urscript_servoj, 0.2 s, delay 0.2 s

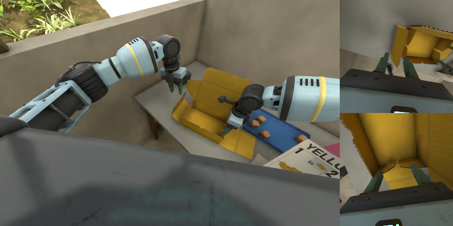R joints 116 42 -124 109 87 -62 -2, 438 -224 88, 0 -1 -100, 92 -38 0, 77. L joints 93 15 -74 70 84 -91 30, 551 48 174, -8 -20 -98, -37 -90 22, 40. Torso joints 478. Base. Camera 132 13 587, 55 9 -83, 16 -99 0
servoj([2.0182, 0.7315, -2.1646, 1.8951, 1.5241, -1.0750, -0.0397]) # right
rq_move(76) # right
servoj([1.6192, 0.2639, -1.2850, 1.2143, 1.4668, -1.5813, 0.5232]) # left
rq_move(162) # left
set_torso([0.478])
set_base([0.000, 0.000, 0.0000])

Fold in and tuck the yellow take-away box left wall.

servoj([2.0031, 0.7269, -2.1702, 1.8780, 1.5230, -1.0666, -0.0479]) # right
rq_move(75) # right
servoj([1.6107, 0.2738, -1.2725, 1.1979, 1.4797, -1.5751, 0.4946]) # left
set_base([0.000, 0.000, 0.0001])
